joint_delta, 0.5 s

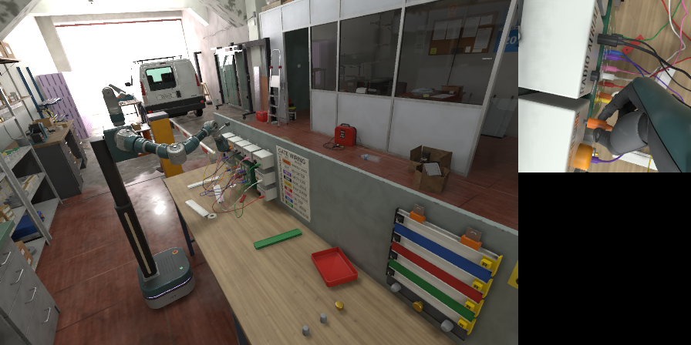R joints 69 50 -60 87 66 -84 147, 665 -233 1166, 53 57 -63, -9 -70 -71, 2, tips 15 34 124, 16 58 126, 7 45 64, -10 43 57, -22 41 52. Torso joints 866. Base. Camera 80 -1814 1763, 40 80 -44, 86 -49 -11

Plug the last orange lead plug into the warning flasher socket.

R503489499482497503493498t504519494i503481492m500500500r500501499l500500500 B500500500
